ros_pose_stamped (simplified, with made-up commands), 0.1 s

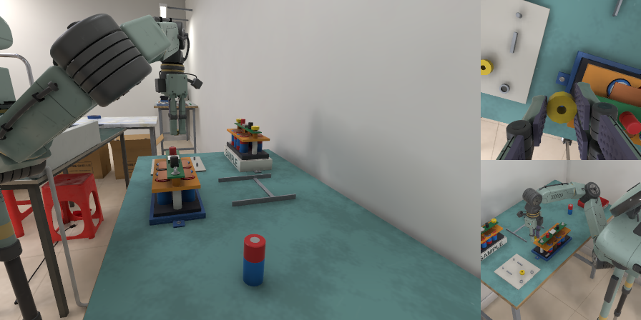R 578 136 163, 0 0 -100, 28 -96 0, 25. Camera 550 -599 284, 29 91 -29, 96 -29 2
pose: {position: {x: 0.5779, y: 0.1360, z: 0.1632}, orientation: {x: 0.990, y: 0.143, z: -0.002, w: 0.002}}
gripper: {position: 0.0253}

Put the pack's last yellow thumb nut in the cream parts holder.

pose: {position: {x: 0.5897, y: 0.1720, z: 0.1452}, orientation: {x: 0.997, y: -0.082, z: 0.001, w: 0.000}}
gripper: {position: 0.0205}
